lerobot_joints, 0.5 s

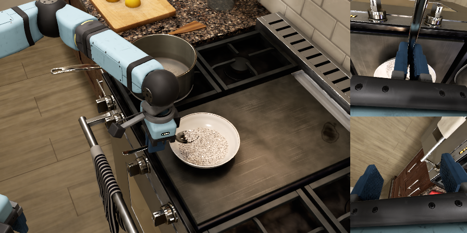R joints 105 9 -83 92 -75 98 -95, 507 63 342, 0 0 -100, 0 100 0, 94. L joints 82 64 -79 93 91 -96 69, 599 465 169, -7 -6 -100, -64 77 0, 8. Torso joints 295. Camera 831 -100 922, -21 65 -73, 95 33 2
{"right_j1.pos": 104.9, "right_j2.pos": 8.7, "right_j3.pos": -83.3, "right_j4.pos": 91.7, "right_j5.pos": -74.8, "right_j6.pos": 98.3, "right_j7.pos": -95.0, "right_grip.pos": 100, "left_j1.pos": 81.7, "left_j2.pos": 63.6, "left_j3.pos": -79.0, "left_j4.pos": 93.2, "left_j5.pos": 91.5, "left_j6.pos": -95.5, "left_j7.pos": 69.4, "left_grip.pos": 9, "t1.pos": 294.7}

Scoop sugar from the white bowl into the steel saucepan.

{"right_j1.pos": 105.0, "right_j2.pos": 8.7, "right_j3.pos": -83.2, "right_j4.pos": 91.7, "right_j5.pos": -74.8, "right_j6.pos": 98.4, "right_j7.pos": -95.0, "right_grip.pos": 100, "left_j1.pos": 80.5, "left_j2.pos": 59.3, "left_j3.pos": -76.3, "left_j4.pos": 81.1, "left_j5.pos": 112.3, "left_j6.pos": -99.9, "left_j7.pos": 80.9, "left_grip.pos": 0, "t1.pos": 293.5}
